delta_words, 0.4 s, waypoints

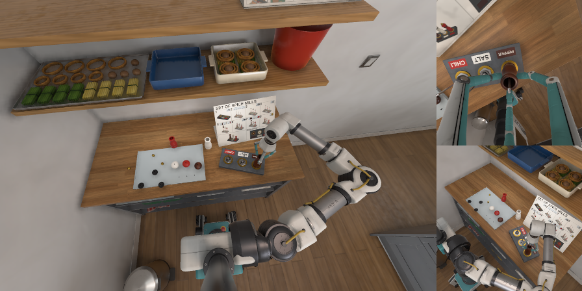R 247 861 393, -1 100 0, 59 0 -81, 38, tips 0 -26 199, 22 14 199, -21 13 200. Base. Camera 1011, 0 87 48, 100 1 0

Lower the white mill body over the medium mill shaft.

R left 18 up 77 tipaway 0 open 20t500490500i509504500m491504500 B500500500
